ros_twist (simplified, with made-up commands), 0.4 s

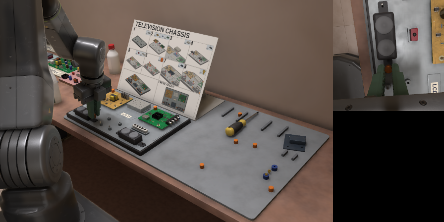R 416 290 756, 0 21 -98, 100 -1 0, 11. Base. Camera -167 -620 1355, 61 61 -50, 68 -73 -7

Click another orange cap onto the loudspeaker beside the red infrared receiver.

twist: {linear: {x: 0.000, y: 0.000, z: -0.030}, angular: {x: 0.00, y: 0.00, z: 0.00}}
gripper: {position: 0.000}
cmd_vel: {linear: {x: 0.000, y: 0.000}, angular: {z: 0.000}}
